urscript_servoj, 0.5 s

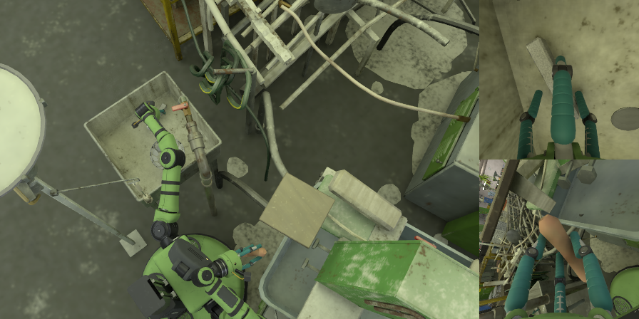R joints 165 28 -75 102 -78 115 99, 296 -108 1058, 89 -15 -43, -28 -92 -28, 44. L joints 113 39 103 56 -107 -69 -71, 354 736 588, 23 16 -96, 39 -92 -6, 71. Torso joints 314. Camera 126 -215 2808, 18 23 -96, 79 -61 1
servoj([2.8791, 0.4806, -1.3117, 1.7851, -1.3603, 2.0094, 1.7343]) # right
rq_move(146) # right
servoj([1.9705, 0.6822, 1.8064, 0.9689, -1.8644, -1.2111, -1.2310]) # left
rq_move(78) # left
set_torso([0.314])

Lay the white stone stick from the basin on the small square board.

servoj([2.8793, 0.4793, -1.3119, 1.7840, -1.3606, 2.0096, 1.7341]) # right
rq_move(168) # right
servoj([1.9688, 0.6833, 1.8075, 0.9669, -1.8642, -1.2118, -1.2302]) # left
rq_move(230) # left
